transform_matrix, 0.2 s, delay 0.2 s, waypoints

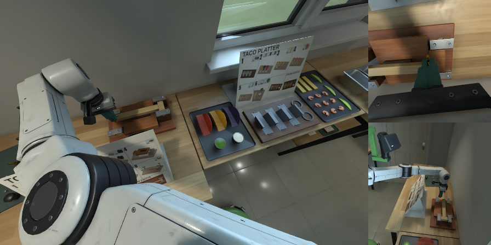R 843 395 155, 0 0 -100, -11 99 0, 3. Base. Head -17 63. Camera 503 177 619, 43 -13 -89, -29 -96 0
matrix: -0.994 -0.111 -0.002 0.843 -0.111 0.994 0.003 0.395 0.002 0.003 -1.000 0.155; gripper: 0.003
base: 0.000 0.000 0.000
head: -0.299 1.100

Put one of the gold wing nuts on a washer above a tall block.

matrix: -0.859 -0.513 -0.003 0.860 -0.513 0.859 0.003 0.348 0.001 0.004 -1.000 0.155; gripper: 0.000
head: -0.298 1.100
